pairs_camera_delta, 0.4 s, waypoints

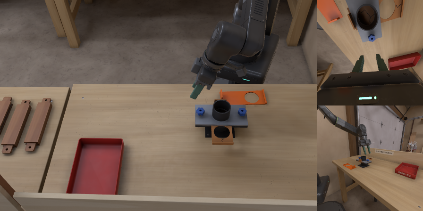R 116 -49 1071, -29 59 75, -22 72 -66, 37. Base. Camera 972, -6 -63 -78

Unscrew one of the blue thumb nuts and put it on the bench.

position x=+8 y=+36 z=-2 rotation rx=-7.1 ry=+40.1 rz=+25.7 | base forward=+0 left=+0 turn_left=+0.0
